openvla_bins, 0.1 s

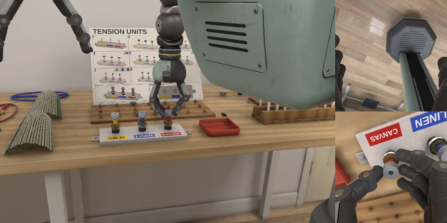R 2 -4 856, -2 94 33, -100 -3 1, 18, tips 0 -19 145, 23 15 146, 0 17 147, -23 15 146. L -210 -109 507, -2 94 34, 81 -18 56, 126, tips 0 76 145, 23 -74 147, 0 -74 147, -23 -74 147. Base. Camera 356, 2 -94 -34

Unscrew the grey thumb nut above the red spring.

128 128 128 129 108 122 2 128 131 127 128 127 128 128 127 127 128 127 128 128 128 128 128 128 128 255 128 128 128 128 128 128 128 128 128 128 128 128 128 128 128
